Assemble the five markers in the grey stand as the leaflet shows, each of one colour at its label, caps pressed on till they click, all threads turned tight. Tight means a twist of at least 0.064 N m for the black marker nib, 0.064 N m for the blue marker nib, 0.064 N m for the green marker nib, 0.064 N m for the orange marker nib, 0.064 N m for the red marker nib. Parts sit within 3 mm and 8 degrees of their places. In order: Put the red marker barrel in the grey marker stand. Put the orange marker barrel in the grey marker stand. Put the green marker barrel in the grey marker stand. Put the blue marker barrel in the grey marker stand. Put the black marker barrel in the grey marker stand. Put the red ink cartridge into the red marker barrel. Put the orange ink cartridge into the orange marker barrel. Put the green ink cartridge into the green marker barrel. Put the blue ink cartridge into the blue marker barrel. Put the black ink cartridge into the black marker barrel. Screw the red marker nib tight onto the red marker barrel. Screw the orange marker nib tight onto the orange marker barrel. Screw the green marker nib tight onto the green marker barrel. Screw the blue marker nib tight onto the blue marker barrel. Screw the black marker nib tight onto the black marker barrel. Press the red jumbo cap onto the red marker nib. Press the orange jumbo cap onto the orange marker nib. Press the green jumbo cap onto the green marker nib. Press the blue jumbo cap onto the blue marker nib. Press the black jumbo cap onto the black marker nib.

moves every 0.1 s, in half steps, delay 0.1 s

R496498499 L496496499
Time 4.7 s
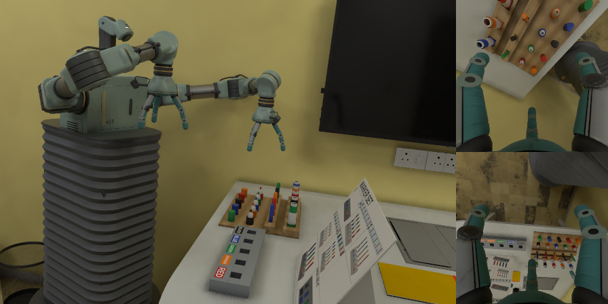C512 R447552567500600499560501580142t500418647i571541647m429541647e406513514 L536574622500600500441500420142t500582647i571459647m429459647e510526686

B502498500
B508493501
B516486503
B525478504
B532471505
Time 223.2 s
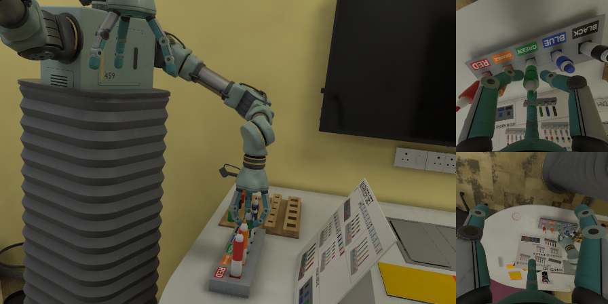C512 R448506448500600500554500584142t500418647i571541647m429541647e392469411 L519603504500600500482500598032t500524646i521488647m480488647e519534574

hold
hold
hold
L499498502500504500500t500495500i495503500m504502500
L499498502500506500500
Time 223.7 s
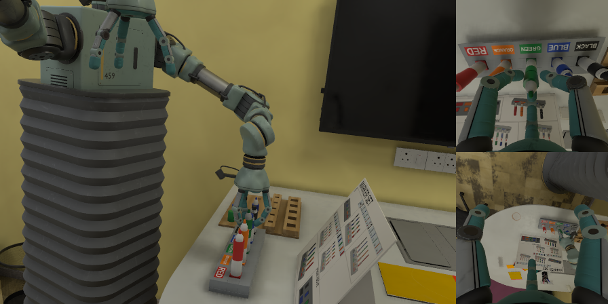C512 R448506448500600500554500584142t500418647i571541647m429541647e392469411 L519603504500600500474500597031t500523647i520488647m480488647e519535574

L499496502498508499500t500495500m504503500
L499496502498514499500t500495500i495503500m504503500
L499498502500544500500t500499500i498501499m502501499
L499498502500578500500t500495498i493504497m507503497
L499498502501606498500t500492495i488507493m512506493
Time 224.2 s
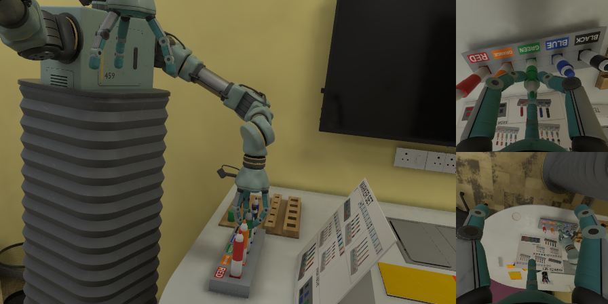C512 R448506448500600500554501584142t500418647i571541647m429541647e392469411 L519603504500600500500500600023t500519647i517490647m482490647e520532574

L499500504500618500500t500489495i486509492m515508492
L499498504500622500500t500490495
L499498504500624500500i487508493m514507493
L499498502500624500500i487507493
L498498501500626500500
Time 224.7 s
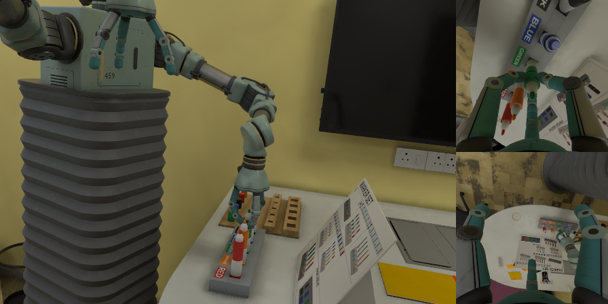C512 R448506448500600500554501584142t500418647i571541647m429541647e392469411 L519604504500600500582500557021t500518646i516491646m483491646e522525572

L498498501500626500500
L497498503500626500500
L499498504500624500500
L499498504500624500500
L499498504500624500500
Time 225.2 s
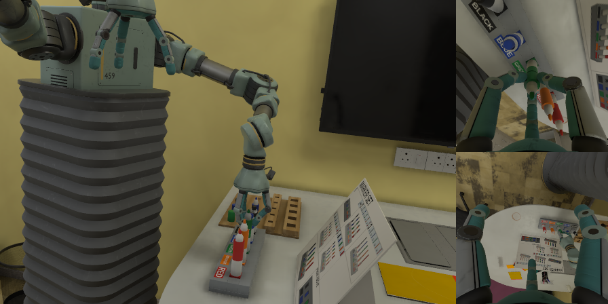C512 R448506448500600500554500584142t500418647i571541647m429541647e392469411 L519604504500600500593500462021t500518646i516491646m483491646e524518570

L499498502500626500500
L499498502500626500500
L499498502500624500500
L499498504500624500500
L499498504500624500500
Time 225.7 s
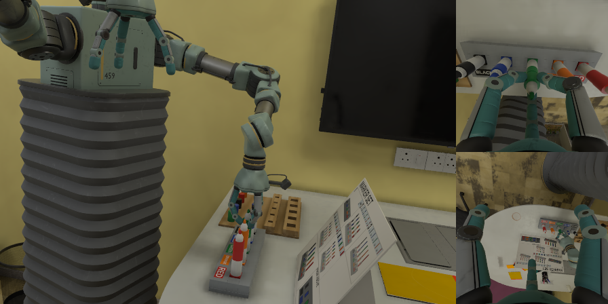C512 R448506448500600500554500584142t500418647i571541647m429541647e392469411 L519604504500600500519500402021t500518646i516491646m483491646e525512566

L499498504500626500500
L499498504500626500500
L499498504500626500500
L498498501500624500500
L498498501500624500500
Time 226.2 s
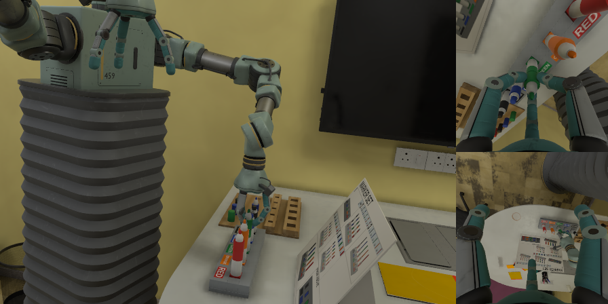C512 R448506448500600500554500584142t500418647i571541647m429541647e392469411 L519604504500600500428500431021t500518646i516491646m483491646e525507563

L499498502500624500500
L499498504500626500500
L499498504500626500500
L499498504500626500500
L499498502500624500500
